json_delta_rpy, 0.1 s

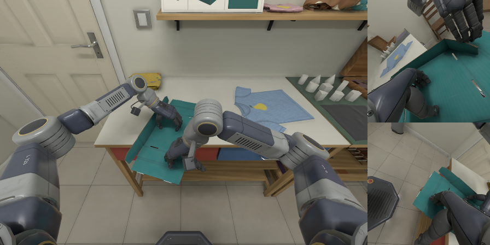R 347 -8 855, -9 -29 -95, 28 91 -30, 96, tips 15 -13 123, 21 106 124, 4 106 125, -13 107 122, -28 105 102. L 562 70 817, 1 0 -100, 13 99 0, 60, tips 15 -10 125, 21 -84 125, 4 -84 125, -12 -84 122, -28 -87 109. Base. Head 0 46. Camera 112 -1 1316, 70 0 -72, 0 -100 0

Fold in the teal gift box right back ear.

{"right": {"position": {"x": 9.8, "y": 1.7, "z": 0.5}}, "left": {"grip": 0.61}}
